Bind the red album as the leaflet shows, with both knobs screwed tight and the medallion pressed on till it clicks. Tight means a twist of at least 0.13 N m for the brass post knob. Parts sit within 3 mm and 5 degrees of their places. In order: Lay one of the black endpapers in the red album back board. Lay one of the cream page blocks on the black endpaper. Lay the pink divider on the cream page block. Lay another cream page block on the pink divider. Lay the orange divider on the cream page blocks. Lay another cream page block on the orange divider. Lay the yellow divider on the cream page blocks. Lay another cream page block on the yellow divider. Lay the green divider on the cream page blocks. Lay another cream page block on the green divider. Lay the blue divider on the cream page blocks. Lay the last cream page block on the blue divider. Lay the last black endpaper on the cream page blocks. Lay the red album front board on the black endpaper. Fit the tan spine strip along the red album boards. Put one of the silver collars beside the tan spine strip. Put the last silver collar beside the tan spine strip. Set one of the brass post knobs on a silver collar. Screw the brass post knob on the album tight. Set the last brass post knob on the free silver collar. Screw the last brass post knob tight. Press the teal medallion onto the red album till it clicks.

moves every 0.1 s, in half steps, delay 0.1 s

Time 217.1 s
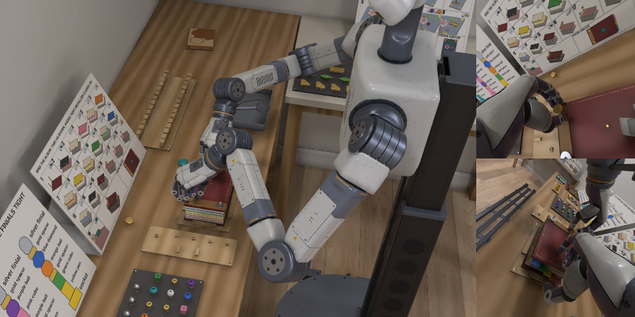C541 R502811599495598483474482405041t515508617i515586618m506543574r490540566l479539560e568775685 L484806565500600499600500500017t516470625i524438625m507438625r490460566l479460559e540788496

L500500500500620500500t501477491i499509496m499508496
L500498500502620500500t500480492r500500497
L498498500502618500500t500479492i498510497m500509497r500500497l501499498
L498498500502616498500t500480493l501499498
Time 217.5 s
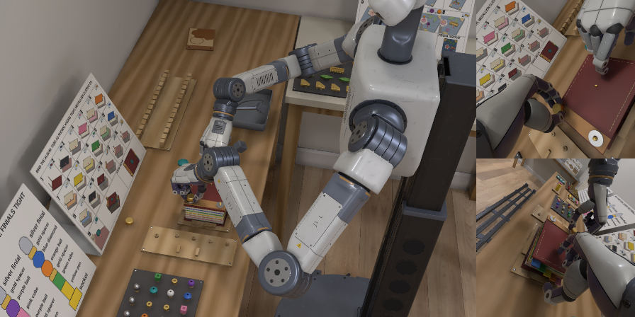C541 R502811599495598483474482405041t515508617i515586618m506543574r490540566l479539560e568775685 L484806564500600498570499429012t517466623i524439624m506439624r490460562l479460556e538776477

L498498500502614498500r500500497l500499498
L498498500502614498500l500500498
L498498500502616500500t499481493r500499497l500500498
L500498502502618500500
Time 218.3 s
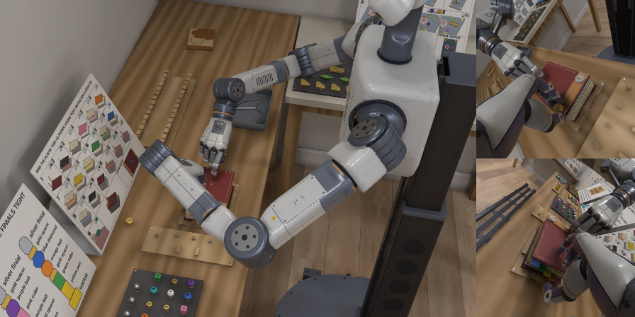C541 R502811599496598483474483405041t515508617i515586618m506543574r490540566l479539560e567775685 L484806564499600500429500429012t517467624i524440625m506439624r490459557l478458551e519763487

L502498500500574500500t500496499i499502499m500502499r500500501
L502498500498522500500t500501500i500499500m500499500r500501501l500500501
L502498500498460500500t500503500i500497500m500497500
L500500500500414500500t500504500i500495500m500495500
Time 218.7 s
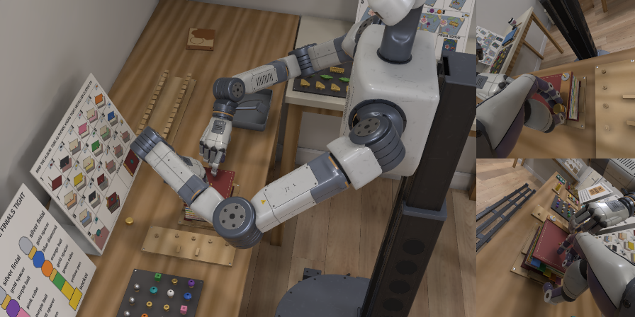C541 R502811599496598483474482405041t515508617i515586618m506543574r490540566l479539560e567775685 L484806564500600500408500460016t517469624i524438625m506438625r491459557l478458552e513760498

L500500498500388500500t499505500i500493500m500494500r500501504l501502503
L500500498500384500500l500501503
L502500500500380500500t498503500i500498501m500498501r500500507l501503504
L502500500502382500500r499499504l501502503
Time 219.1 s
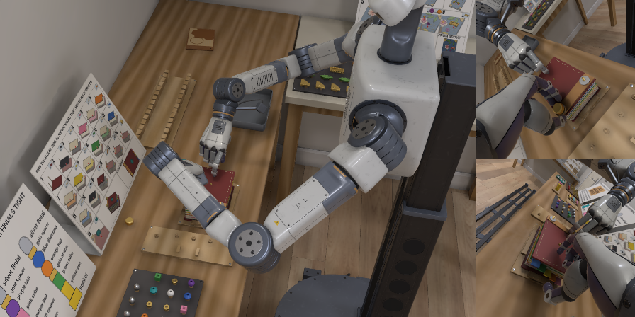C541 R502811599495598483474482405041t515508617i515586618m506543574r490540566l479539560e568775685 L484806564500600499458499409027t516474624i524432625m506432625r491460561l478460555e521765485

L502498500502384500500r499499503l501501503
L502498502502386502500r500500502l500500502e555528465
L502500502502388502500e553546490
L500500502502386502500l500500501
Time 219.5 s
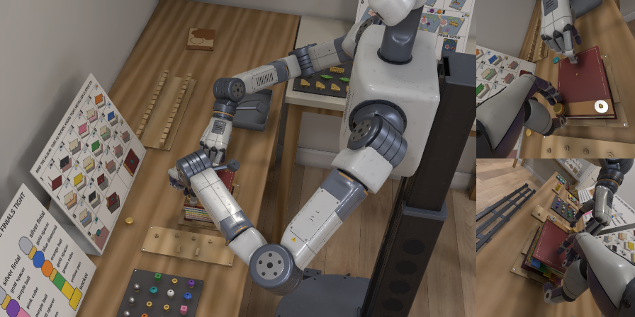C541 R502811599496598483474482405041t515508617i515586618m506543574r490540566l479539560e568775685 L484806564500600499534499406028t515475624i524432626m506432625r490460565l479461558e532768474

L498500502500384502500l500500501
L498500502500382502500
L500500502500380500500
L500500500498380500500
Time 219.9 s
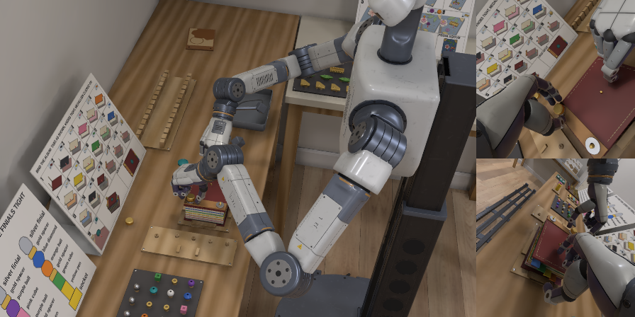C541 R502811599495598483474482405041t515508617i515586618m506543574r490540566l479539560e567775685 L484806564500600500590500457028t515475624i524432626m506432625r490460566l479462559e539780479

L500500502498378500500
L500500502496382500500t500497500i500505500m500504500
L502500502498418500500t500496500i500506500m500505500
L502500500496468500500i500506500m500505500
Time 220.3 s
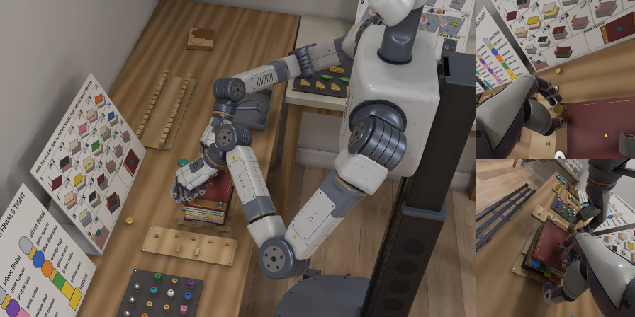C541 R502811599496598483474482405041t515508617i515586618m506543574r490540566l479539560e567775685 L484806564500600501595499533024t515474624i524434626m506434626r490460566l479462559e541790501

L502500498496528500500t500496501m500504500
L500500498498578500500e501474418
L500500498500606500500t500499500
L500500498500614500500t500493498i499505499m500503499l500499500
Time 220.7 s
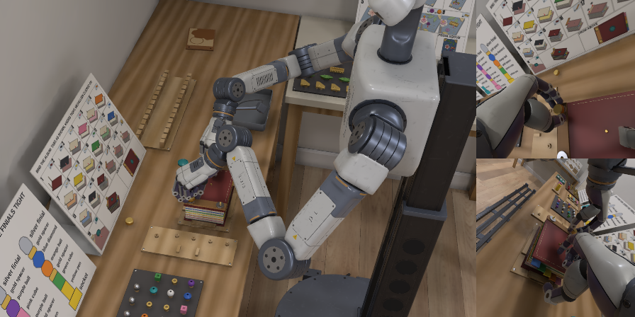C541 R502811599495598483474482405041t515508617i515586618m506543574r490540566l479539560e568775685 L484806565500600499600500509017t516471625i524439626m506439626r490460566l479462559e540790499

L500500500502582500500t501486495i499508497m500506497r500500497l501499498
L500498500502540500500i498509497
Lt499488496i499509497m500505498l501500497
Lt499491498i499507498m500503499r500500497
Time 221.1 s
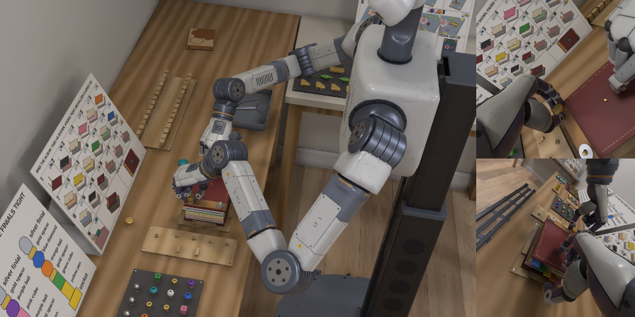C541 R502811599496598483474482405041t515508617i515586618m506543574r490540566l479539560e568775685 L484806564500600499593500464013t517469624i524440625m506441624r490460563l479461557e541783484

Lt499490497m500504499l500500498
Lr500500497l500500498
L502498500500502500500t499491498m500503499r500500497l500500498
Lt498493498i499506498m500502499l500499498
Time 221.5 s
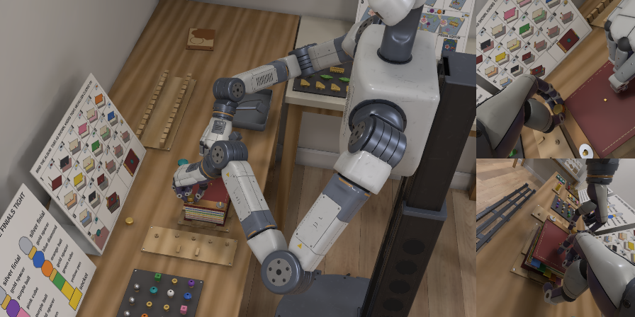C541 R502811599496598483474482405041t515508617i515586618m506543574r490540566l479539560e568775685 L484806564500600500593500464013t516469624i524440625m506441625r491460560l479461554e541783484

Lt498494498i499505498r499499498l500499498
Li499505499
Lt499495499i499504499m500502499r499498499l500499499
Lt499494499i499505499l500499500
L500498500
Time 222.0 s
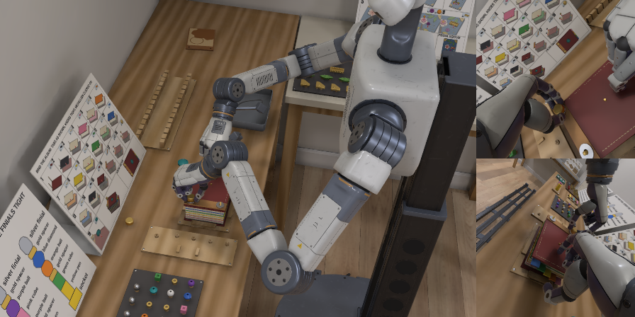C541 R502811599496598483474482405041t515508617i515586618m506543574r490540566l479539560e568775685 L484806564500600500593500464014t516469624i525440626m506440625r490459558l479459552e541783484

L500498500500516500500
L500498500500558500500t499496499i499504499r500500501l500500501
L500498500500596500500m500501500
L502498500500614500500i499503499r500500502l501501502
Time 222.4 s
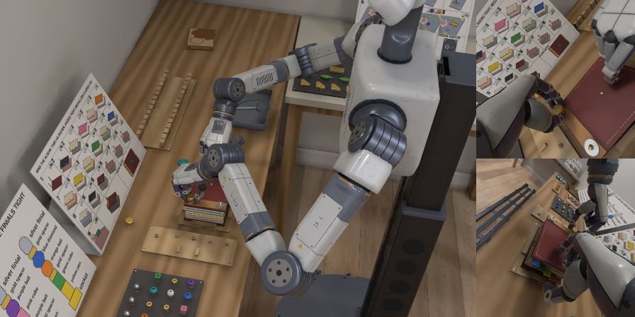C541 R502811599495598483474482405041t515508617i515586618m506543574r490540566l479539560e568775685 L484806564500600499582499443014t516470625i525441626m506440625r490458558l478459553e540781481

L500500500502616500500t499498499r500501502
L500500500502616498500i499503499r500501502l501501502
L500498498502616498500r500501502l500501502
L500498498502618498500t499497499r500500502
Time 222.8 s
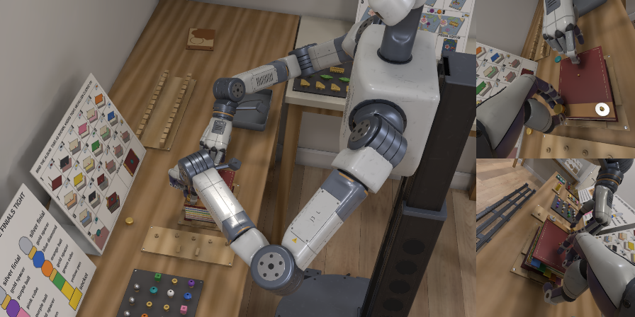C541 R502811599495598483474482405041t515508617i515586618m506543574r490540566l479539560e568775685 L484806565500600499520499402015t516470624i524440626m506440625r490459561l479460555e533769474

L500500500502620500500t500493499i499505499m500502499r500500501
L502500500500620500500t500492498i499507498m500503498r500499498l500499498
L502500500500620500500t500491498i498508497m500504498l501499498
L500500500498622498500t499496499i499505498m500502499r500500497l501499498
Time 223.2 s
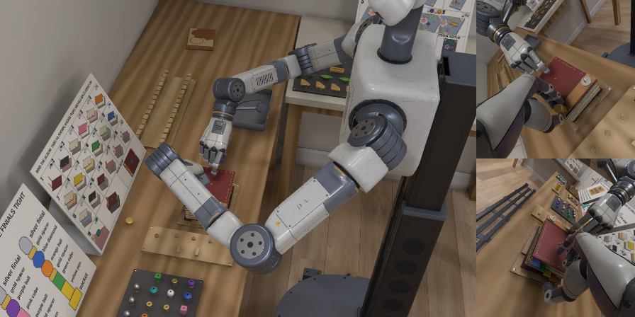C541 R502811599496598483474483405041t515508617i515586618m506543574r490540566l479539560e568775685 L484806565499600500443500418014t516469624i524440626m506440625r490459561l478460555e522765484

L500498500500610498500t500497500i499503499m500501500r500500499l500500499
L500498498500568500500t500499500i500501500r500500501l500500501e466474549
L500500498500514500500t500501500i500499500m500499500
L500500498498452500500t499503500i500497500m500496500l500500501
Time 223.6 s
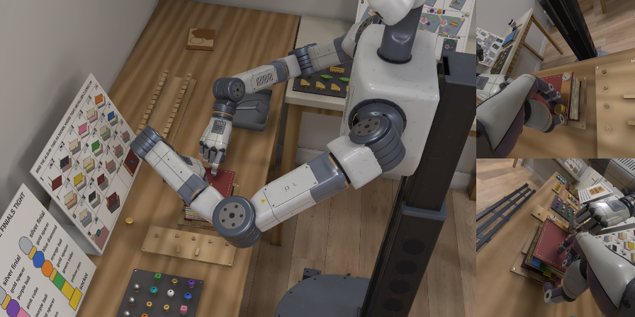C541 R502811599496598483474482405041t515508617i515586618m506543574r490540566l479539560e568775685 L484806565500600501407500464016t517470625i524439626m506440625r490459560l478460554e512760499

L500500498500410500500t499505500i500494500m500494500
L500500498500386500500t499506500i500491500m500492500r500500502l500501502
L500500498500378500500t499502500i500494500m500495500l501501503
L500500500500378500500i500498499r500500502l501501503e562512411
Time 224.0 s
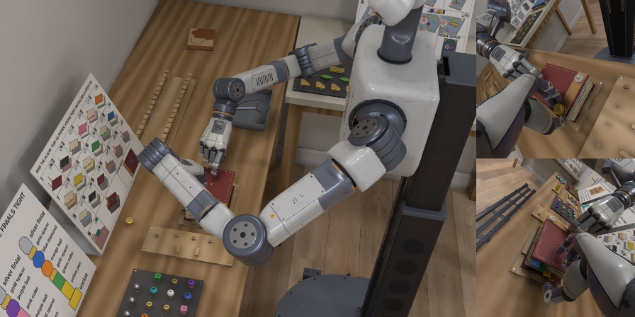C541 R502811599496598483474482405041t515508617i515586618m506543574r490540566l479539560e568775685 L484806564500600499442499419028t515476625i524432626m506433625r490459562l478460556e518763489

L500498502502380502500r500500502l501501502
L502498502502382502500r500500502l500500502e559516441
L502498502504384502500r500500502e561540469
L500498502502384502500m501500500
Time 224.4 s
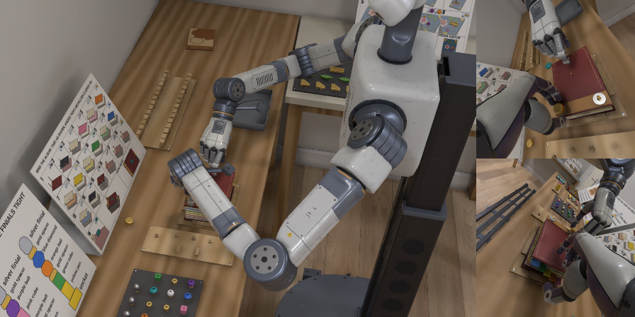C541 R502811599496598483474482405041t515508617i515586618m506543574r490540566l479539560e568775685 L484806564500600498517498402028t515475625i524431625m506432625r490459564l479461559e529766474

L500498502502386502500r500501501e543554514
L500496502502384502500r500501501
L500498502502380502500
L498498502502378502500
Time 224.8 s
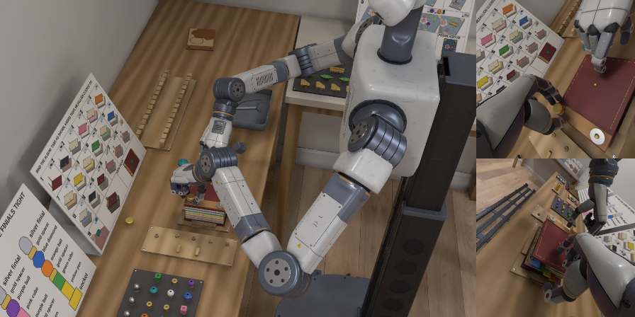C541 R502811599495598483474482405041t515508617i515586618m506543574r490540566l479539560e567775685 L484806564501600499580499440028t515475625i524431625m507432625r490460566l478461559e538776476

L498498502500378502500
L500498502500378502500
L500498502498384502500t500494499i500504500m500505500
L502498502498422502500
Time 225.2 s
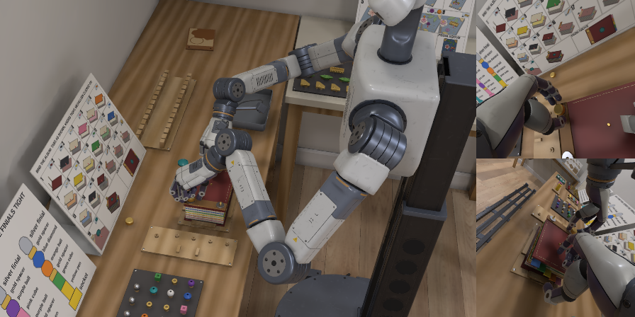C541 R502811599496598483474482405041t515508617i515586618m506543574r490540566l479539560e567775685 L484806564501600500597499526027t515474625i524432625m507433625r490460566l478461559e540790500

L500498502498470502500t500494500i500504500m500505500
L500500498500534502500t500496500i500504500m500504500e497486460
L498500498500584500500t500502500i500504500
L500500496500612500500t501496499i499501500m499502499
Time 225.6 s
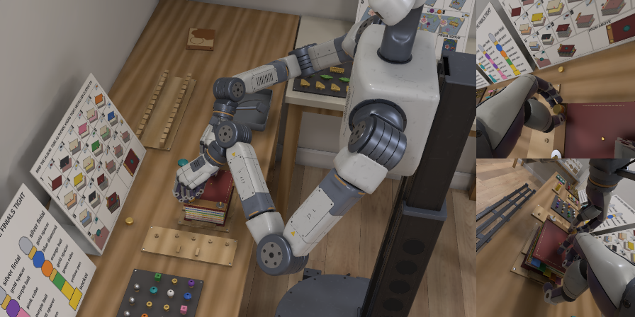C541 R502811599495598483474482405041t515508617i515586618m506543574r490540566l479539560e568775685 L484806565500600499597500524018t515470625i524437625m507438625r490460566l478461559e540790503

L500500498500618500500t501486496i499504499m499505498r500500498l501500498
L500498500502620500500t502477492i498507497m499509496r500500497
L500498502502618500500t501478492i498510497m500509496l501500497
L498498502504618500500t500478492i498511496m500511495r500500497
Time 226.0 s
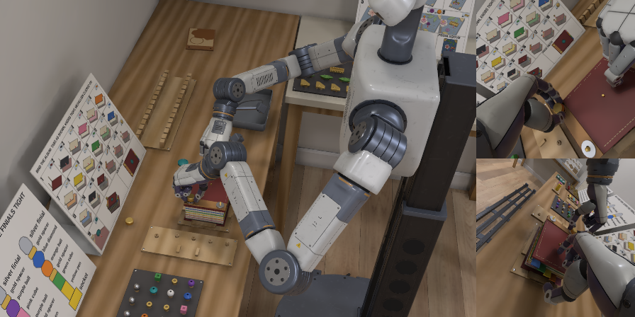C541 R502811599495598483474482405041t515508617i515586618m506543574r490540566l479539560e568775685 L484806564500600498586499449013t517467624i523438625m506440624r490460564l479461558e539781482

L500496502504616498500t499479492r500500497l500500498
L500496502504614498500m500510496l500500498
L500496502502614498500t498481493i499510497m500509497r500500497l500500498
L500498502502616500500t498482494i499509497m500508497l501499498
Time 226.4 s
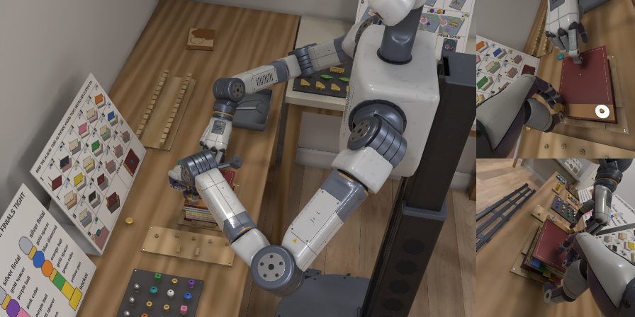C541 R502811599496598483474483405041t515508617i515586618m506543574r490540566l479539560e568775685 L484806564500600499526499403012t517467624i523439625m506441624r490460561l479461555e533769473

L500498502502618500500t497486496i499507498m500506498r500499497l500499498
L502498502502620498500t497490497i499505498m500504498l500499498
L502498500502620498500t496491497r500499498l500499498
L500498500500622500500t497492497i499504499m500503498
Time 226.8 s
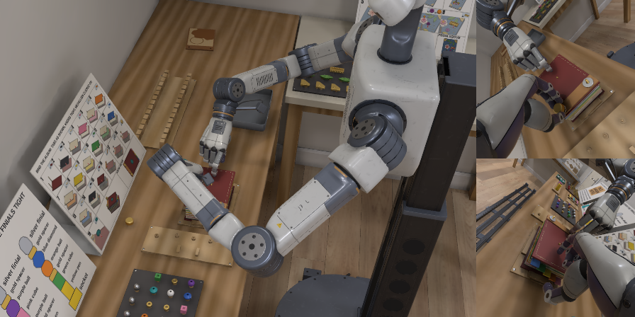C541 R502811599496598483474483405041t515508617i515586618m506543574r490540566l479539560e568775685 L484806564500600500450500413013t516468624i524439625m506440625r490459558l479459552e523765482

L500498500500620500500i500503499
L500498500500586500500t499496499i500502499m500502499
L500498500500538500500t501500500i500500499m500500501r500500501l500500501
L502498500498476500500t500502500i500498500m500498500
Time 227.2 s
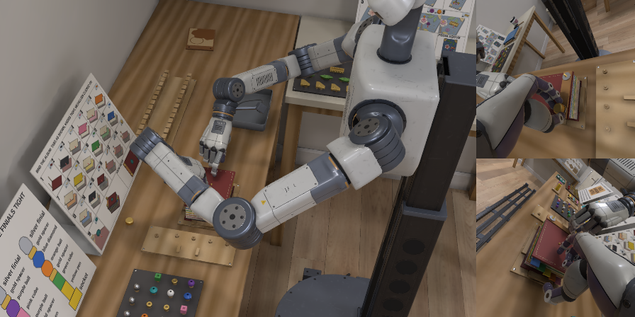C541 R502811599496598483474482405041t515508617i515586618m506543574r490540566l479539560e568775685 L484806565500600501407501463014t516468624i524438625m505440625r490459557l479459552e513761498

L502498498498424500500t499504500i500496500m500495500
L500500498500392500500t499506500i500493501m500493500r500500502l500501502
L500500498500380502500t499506500i500496501r500502503
L500500500500380500500t499503500m501497500r500501506l501502503
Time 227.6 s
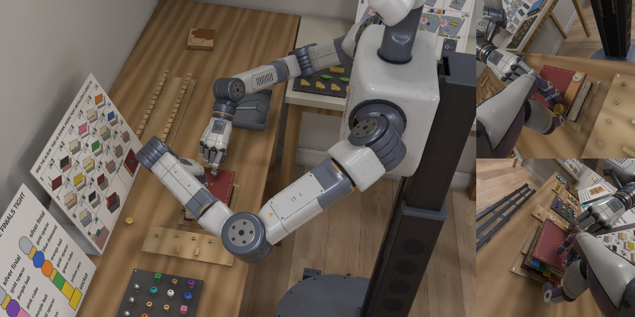C541 R502811599496598483474482405041t515508617i515586618m506543574r490540566l479539560e568775685 L484806564500600500436500423025t516473624i524432625m506434625r491459559l478459553e517764491

L500500500502380500500l501502503e561510419
L500500500502380502500t500499500l501502503
L502498500502384502500r500500502l500500502e558524455
L502498502502386502500l500500502e558546485
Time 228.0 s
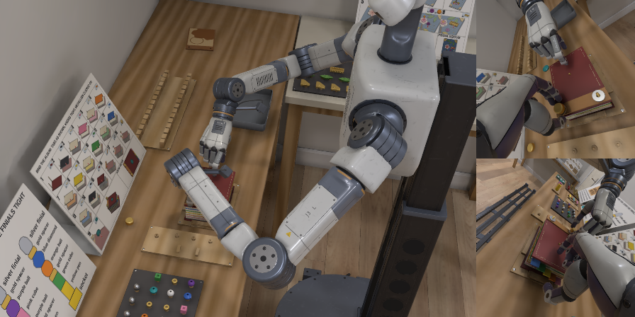C541 R502811599495598483474482405041t515508617i515586618m506543574r490540566l479539560e568775685 L484806564500600499510499401028t515475624i524432626m506432625r491460564l479462557e529766476

L500500502502388502500r499500502
L500500502500384502500
L498500502500382502500l500499501
L498498502500380502500
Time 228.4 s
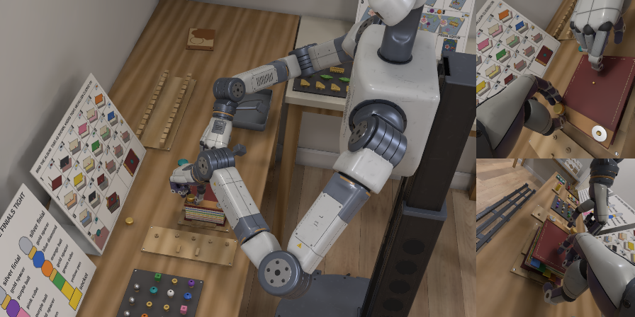C541 R502811599495598483474482405041t515508617i515586618m506543574r490540566l479539560e568775685 L484806564501600499576499435027t515475624i524432626m506432625r490460566l479462559e538775476

L498498502500380502500
L500498502500380502500
L500500500498380502500
L502498500498404502500t500495500i500506500m500504500
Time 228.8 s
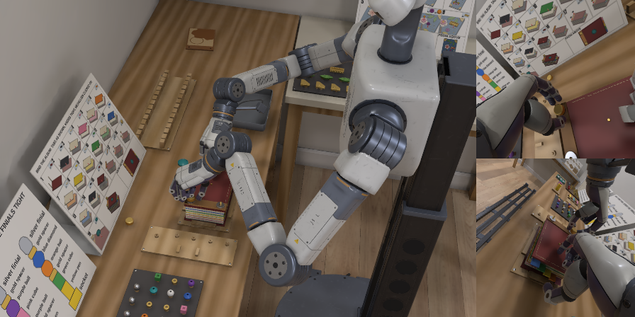C541 R502811599496598483474482405041t515508617i515586618m506543574r490540566l479539560e568775685 L484806564501600501600499508027t515475624i524432626m506432625r490460566l479461559e540787493

L502498502498448502500
L500500500498508502500i500506500m500504500
L498500498498564500500t500496500m500504500
L500500496500600500500t500498499i500502499m500501500r500500499
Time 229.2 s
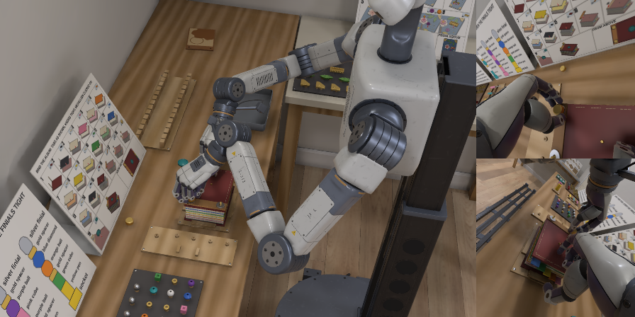C541 R502811599495598483474482405041t515508617i515586618m506543574r490540566l479539560e568775685 L484806565500600500595500531018t515471624i524438626m506436625r490460566l479461559e540791505

L500500498500614500500t500490497i499505498m500503498r500499498l500500499e498452381
L500500498502594500500t501482494i498509497m499506497r500500497l500500497
L498498500502552500500t501478492i498511496m499509496r500500497l501500497
L498496500r500500497
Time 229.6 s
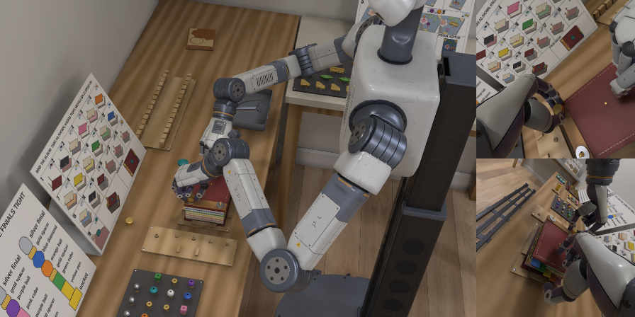C541 R502811599495598483474482405041t515508617i515586618m506543574r490540566l479539560e568775685 L484806564500600499594499467013t518468624i523440625m506439624r490460564l478461557e540784486

Li498512496r500500497l501499498
Lr500500497l501499498
L500496500500508500500t498479492l500500498
L500498500500546500500r500499497l500500498
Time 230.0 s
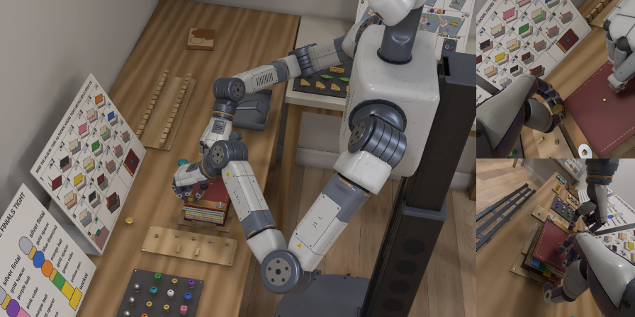C541 R502811599495598483474482405041t515508617i515586618m506543574r490540566l479539560e568775685 L484806565500600500593500464012t518467624i523440625m505440623r490460561l479460555e540783483

L500498500500588500500t498481493l500500498
L500498498500612500500i499510497m500506498r500499497l500499498
L498498498502616500500t497483494r500499498l500499498
L498498500502616500500m501505498
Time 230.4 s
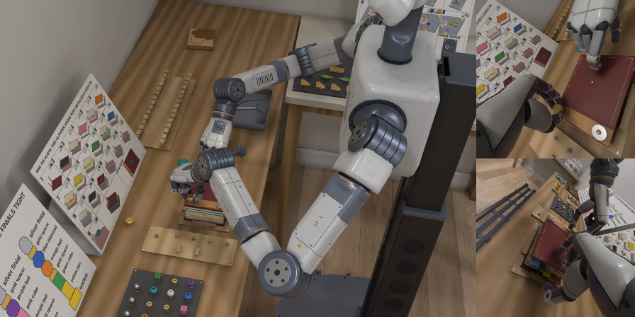C541 R502811599495598483474482405041t515508617i515586618m506543574r490540566l479539560e568775685 L484806564500600498559499419012t518467624i524440625m505440624r490459558l478459552e538775476

L498498500502614498500t497485495i498509497r500499499l500499499
L500498500502618498500t496487496m500504499r500499499
L500498500502620498500i498508497
L500498500500624500500t497488496r500499499
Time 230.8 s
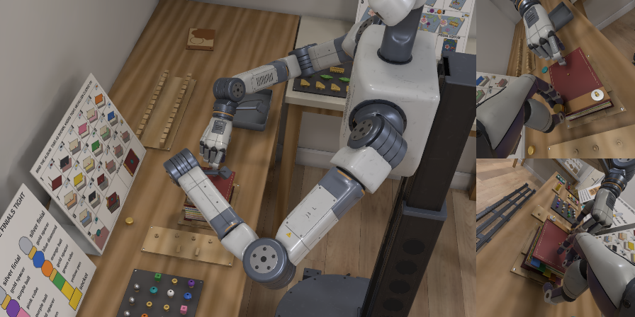C541 R502811599495598483474482405041t515508617i515586618m506543574r490540566l479539560e568775685 L484806564499600500487500401013t517467624i524440625m506439624r490458556l478458551e529767476

L500498500500622500500i499507497
L500498502500622500500t497489496m501504498
L500498502498618498500t497490497i499506498
L500498502498584498500t499496499i499503499m500501499e458470565
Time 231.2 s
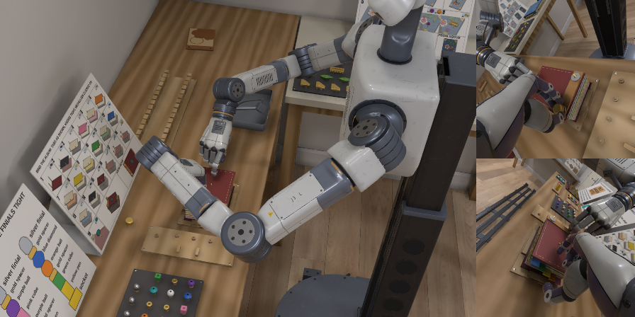C541 R502811599496598483474483405041t515508617i515586618m506543574r490540566l479539560e567775685 L484806564499600501419500441013t517468624i524440625m506439624r490457556l478458551e517763491

L500498500498536498500t500501500i500499500m499499500
L502498498500472500500t500502500i500497500m499497500
L502500498500422500500t499504500i500496500m500495500
L502500498500390500500t498505500i500493500m500494501r500501504l500501503
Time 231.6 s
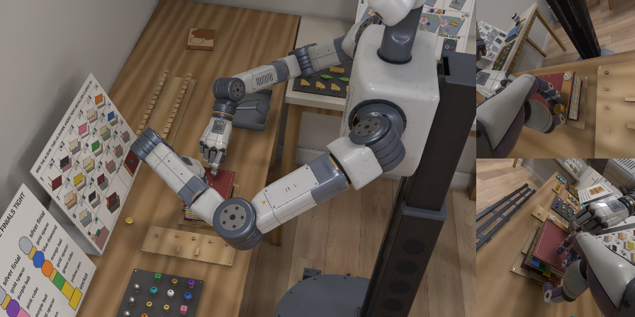C541 R502811599496598483474482405041t515508617i515586618m506543574r490540566l479539560e568775685 L484806565499600501413500451018t517470624i524437625m505437624r490457556l478458551e513760497

L500500500500382500500i500495500m501496501
L500500500500380500500r500503504l501502506
L502500500500382500500r500501505l500501503
L502500500502384500500l500500503
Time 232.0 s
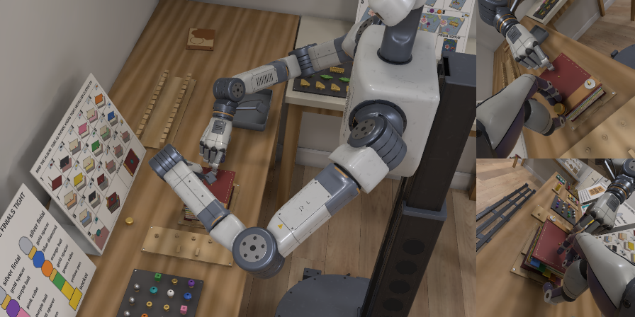C541 R502811599495598483474482405041t515508617i515586618m506543574r490540566l479539560e568775685 L484806564499600499473499404027t516474624i524432625m506432625r490460560l478460555e523765482

L502500500502384500500m500499500r500500504l500500502e558528459
L502500500502386500500
L502502502500386502500r500500502e545552508
L500500502500386502500l501500501
